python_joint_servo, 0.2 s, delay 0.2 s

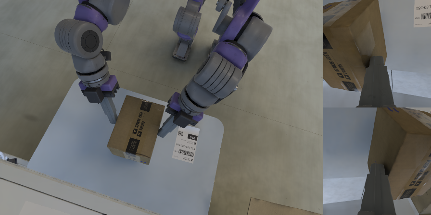R joints 9 55 114 26 62 -24, 672 -203 431, 31 32 -90, -15 95 28, 0. L joints -15 56 115 10 53 9, 665 -62 431, 34 -28 -90, 5 96 -28, 0. Torso joints 34. Camera 834 -64 985, -40 -4 -92, -30 95 9
right.servo_j([0.152, 0.965, 1.995, 0.457, 1.090, -0.410])
right.gripper.move(0.000)
left.servo_j([-0.258, 0.971, 1.999, 0.169, 0.928, 0.162])
left.gripper.move(0.000)
torso.move(0.034)

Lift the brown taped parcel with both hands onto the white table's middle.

right.servo_j([0.158, 1.130, 1.951, 0.472, 1.096, -0.423])
left.servo_j([-0.262, 1.141, 1.950, 0.181, 0.924, 0.157])
